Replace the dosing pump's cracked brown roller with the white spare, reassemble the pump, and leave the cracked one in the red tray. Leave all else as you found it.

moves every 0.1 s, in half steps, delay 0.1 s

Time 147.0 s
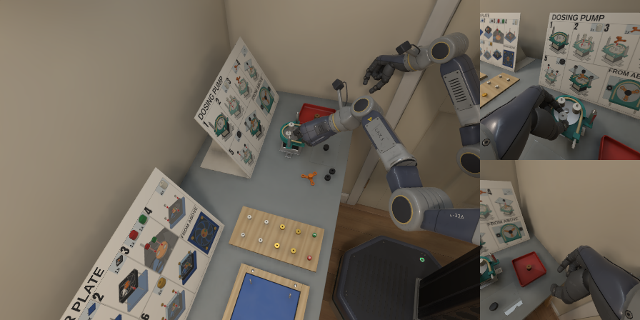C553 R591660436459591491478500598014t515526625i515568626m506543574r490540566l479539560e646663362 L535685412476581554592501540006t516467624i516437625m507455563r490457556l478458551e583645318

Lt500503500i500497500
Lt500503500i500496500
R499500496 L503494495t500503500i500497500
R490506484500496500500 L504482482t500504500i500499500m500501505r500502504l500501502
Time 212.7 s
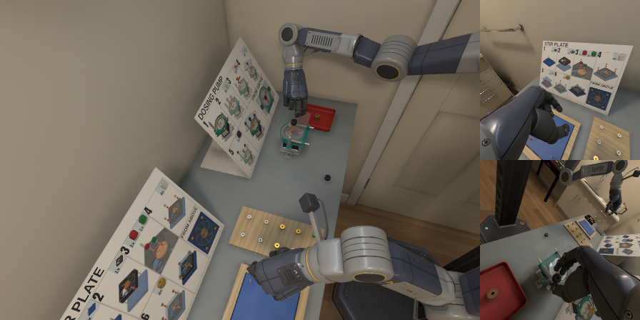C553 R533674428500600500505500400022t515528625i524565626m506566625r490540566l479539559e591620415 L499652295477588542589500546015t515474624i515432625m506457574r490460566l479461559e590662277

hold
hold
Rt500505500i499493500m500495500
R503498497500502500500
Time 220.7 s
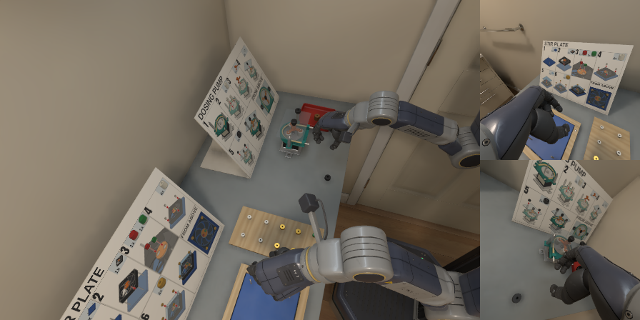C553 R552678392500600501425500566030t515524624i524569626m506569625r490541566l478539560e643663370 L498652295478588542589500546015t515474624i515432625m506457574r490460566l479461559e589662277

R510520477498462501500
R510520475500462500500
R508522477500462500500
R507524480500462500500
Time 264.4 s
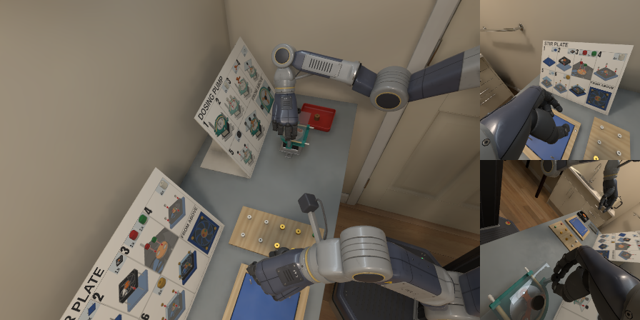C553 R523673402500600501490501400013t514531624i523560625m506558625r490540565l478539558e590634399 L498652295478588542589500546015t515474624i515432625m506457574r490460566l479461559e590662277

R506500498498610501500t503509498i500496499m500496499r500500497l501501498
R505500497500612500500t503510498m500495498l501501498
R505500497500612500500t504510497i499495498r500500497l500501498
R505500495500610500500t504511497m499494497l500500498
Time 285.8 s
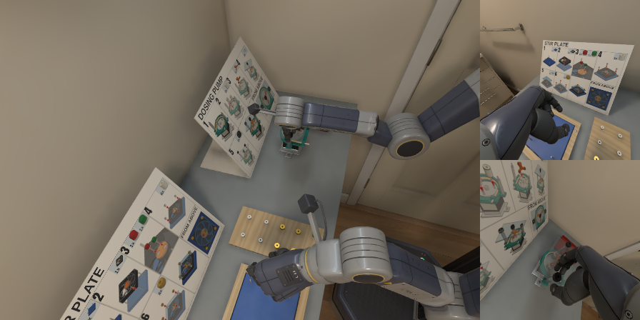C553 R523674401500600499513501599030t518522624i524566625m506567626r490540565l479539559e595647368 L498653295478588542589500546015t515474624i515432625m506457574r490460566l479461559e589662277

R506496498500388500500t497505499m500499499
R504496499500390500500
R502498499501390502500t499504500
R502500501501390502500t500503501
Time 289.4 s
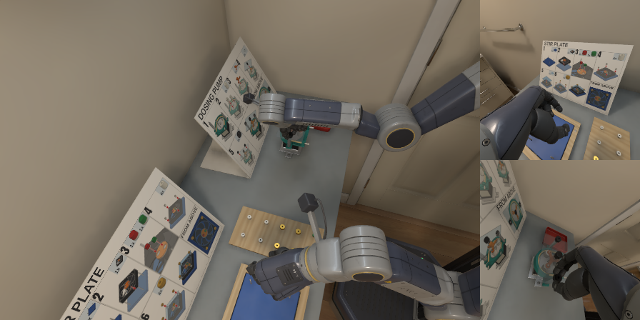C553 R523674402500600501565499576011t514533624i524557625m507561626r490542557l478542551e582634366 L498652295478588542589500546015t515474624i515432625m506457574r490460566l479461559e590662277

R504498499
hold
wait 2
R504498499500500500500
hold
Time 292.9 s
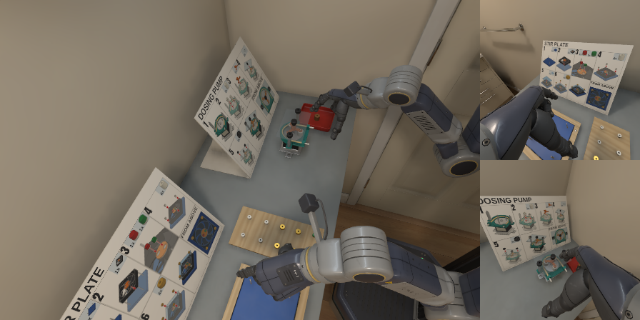C553 R548653393459590486466500594096t516488623i524605625m507606626r490540566l479539560e632663364 L498652295478588542589500546071t515512623i515394623m506457574r490460566l479461559e589662277

R515498494499494502500
hold
hold
hold
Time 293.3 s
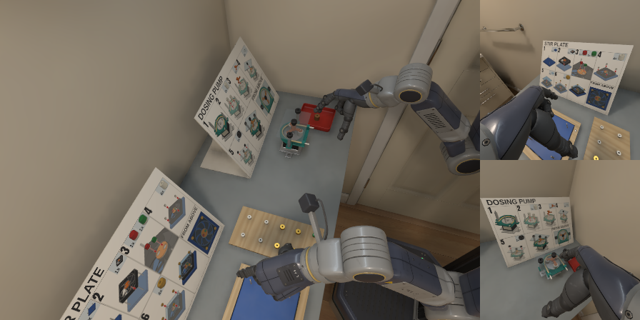C553 R549652392459590484463500593096t516488623i524605625m507606626r490540566l479539560e635663365 L498652295478588542589500546071t515512623i515394623m506457574r490460566l479461559e589662277

hold
hold
hold
hold
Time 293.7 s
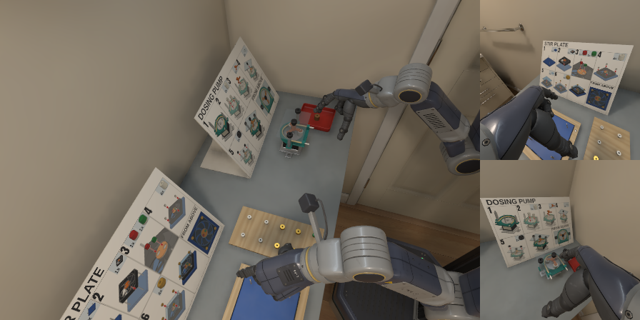C553 R549652392459590484463500593096t516488623i524605625m507606626r490540566l479539560e635663365 L498652295478588542589500546071t515512623i515394623m506457574r490460566l479461559e589662277

hold
hold
hold
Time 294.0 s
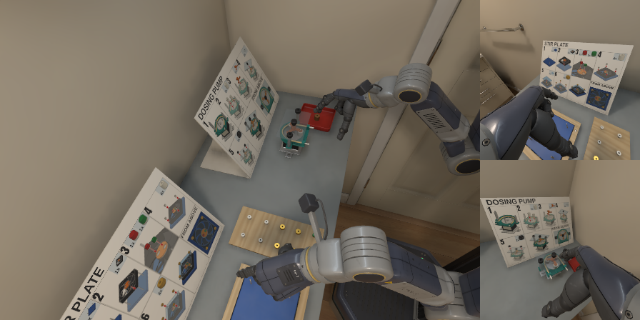C553 R549652392459590484463500593096t516488623i524605625m507606626r490540566l479539560e635663365 L498652295478588542589500546071t515512623i515394623m506457574r490460566l479461559e589662277

hold
hold
hold
hold
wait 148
done
